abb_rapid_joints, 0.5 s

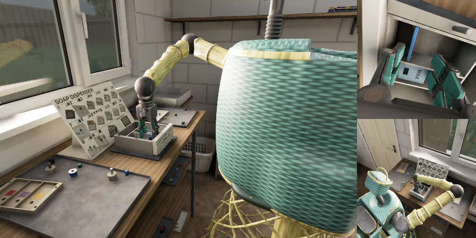R joints 108 22 70 124 -83 -72 -4, 521 60 971, 1 -4 -100, 98 21 0, 51. Torso joints 672. Base. Camera -57 735 1397, 48 -79 -37, -85 -52 -1
MoveAbsJ [108.1,22.1,69.9,124.2,-83.3,-72.3,-3.9], vmax, fine, tool0;
g_MoveTo 50.7;
Set_torso [672.4];
Set_base [0.0,0.0,0.0];

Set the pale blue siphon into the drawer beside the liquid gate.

MoveAbsJ [107.3,22.0,69.8,124.1,-84.1,-72.3,-3.6], vmax, fine, tool0;
g_MoveTo 41.2;
Set_torso [671.5];
